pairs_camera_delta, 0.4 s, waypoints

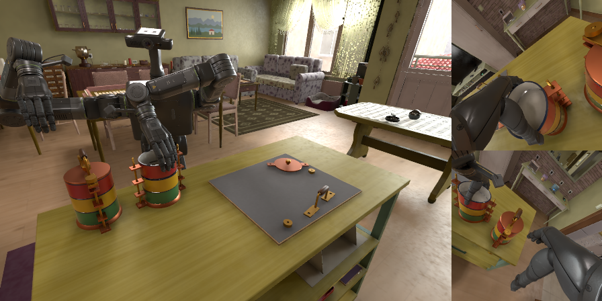R -542 -88 709, -1 90 43, 55 37 -75, 96, tips 15 -12 123, 21 106 124, 4 106 125, -13 107 122, -28 104 102. L -232 35 759, -2 90 44, -66 -34 67, 96, tips 16 18 120, 21 -112 120, 4 -111 123, -12 -108 121, -28 -105 102. Base. Camera 508, 1 -90 -43

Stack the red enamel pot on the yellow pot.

R: position x=+0 y=+0 z=+0 | L: position x=+0 y=+4 z=+2 rotation rx=-0.1 ry=+0.0 rz=-0.1 thumb thumb_x=-1 thumb_y=-4 thumb_z=+1 index index_x=+0 index_y=+4 index_z=+2 middle middle_x=+0 middle_y=+3 middle_z=+1 ring ring_x=+0 ring_y=+3 ring_z=+1 little little_x=+0 little_y=-1 little_z=-1 | base forward=+0 left=+0 turn_left=+0.0
